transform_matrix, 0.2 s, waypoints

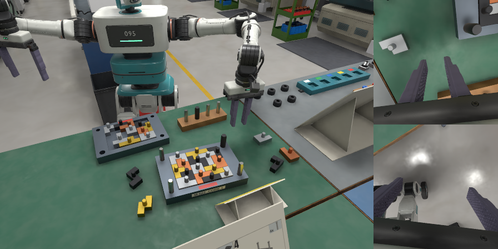R 360 -371 218, 0 0 -100, -26 -97 0, 128. L 519 434 88, 0 -1 -100, 24 -97 1, 34. Base. Camera 1211 239 638, -78 0 -63, 2 100 -2
right matrix: 0.967 -0.257 -0.004 0.360 -0.257 -0.967 -0.004 -0.371 -0.003 0.005 -1.000 0.218; gripper: 0.128
left matrix: 0.971 0.239 -0.004 0.519 0.239 -0.971 -0.010 0.434 -0.006 0.009 -1.000 0.088; gripper: 0.034
base: 0.000 0.000 0.000

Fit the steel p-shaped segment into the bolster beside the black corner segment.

right matrix: 0.967 -0.257 -0.004 0.360 -0.257 -0.967 -0.004 -0.370 -0.003 0.005 -1.000 0.219
left matrix: 0.913 0.408 -0.002 0.527 0.408 -0.913 -0.001 0.491 -0.003 0.000 -1.000 0.080
